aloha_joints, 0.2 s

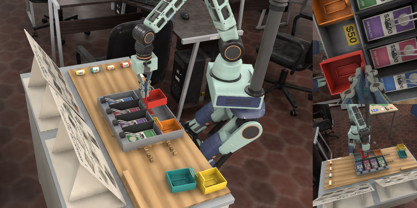R joints 1 22 33 109 -14 57 -75, 413 191 123, -7 -3 -100, 91 40 -7, 4. Torso joints 290. Base. Camera 453 1570 1103, -6 -80 -60, -100 2 7
[0.020, 0.389, 0.579, 1.903, -0.236, 0.992, -1.314, 0.03, 0.290, 0.000, 0.000, 0.000]

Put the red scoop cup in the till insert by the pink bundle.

[0.016, 0.402, 0.574, 1.910, -0.246, 0.973, -1.308, 0.00, 0.290, 0.000, 0.000, 0.000]
